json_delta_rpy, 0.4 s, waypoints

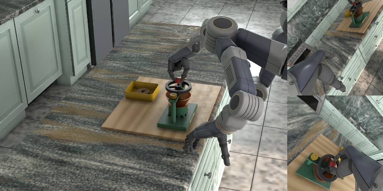R 499 -220 1075, 0 0 -100, 98 -18 0, 8, tips 15 31 124, 16 63 125, 7 45 62, -10 43 56, -22 42 51. L 369 290 1084, 0 0 -100, -82 57 0, 96, tips 15 12 123, 21 -105 124, 4 -106 125, -13 -107 122, -28 -104 102. Base. Camera 384 1392 1865, 14 -87 -47, -99 -14 -3

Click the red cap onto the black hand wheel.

{"right": {"position": {"x": -1.9, "y": -0.4, "z": -9.6}, "rotation": {"roll": -0.5, "pitch": 0.1, "yaw": -0.1}, "grip": 0.00, "thumb": {"thumb_x": 1.2, "thumb_y": 13.4, "thumb_z": -3.9}, "index": {"index_x": 1.9, "index_y": -13.1, "index_z": -4.1}, "middle": {"middle_x": 0.0, "middle_y": 0.0, "middle_z": -0.1}, "ring": {"ring_x": -0.1, "ring_y": 0.3, "ring_z": -0.2}, "little": {"little_x": 0.4, "little_y": 0.0, "little_z": 0.1}}, "left": {"position": {"x": -0.6, "y": -0.1, "z": 0.2}, "rotation": {"roll": -0.1, "pitch": -0.1, "yaw": 0.0}, "thumb": {"thumb_x": 0.0, "thumb_y": -0.3, "thumb_z": 0.1}, "index": {"index_x": 0.0, "index_y": -0.3, "index_z": -0.1}}, "base": {"forward": 0.3, "left": 0.3, "turn_left": 0.0}}
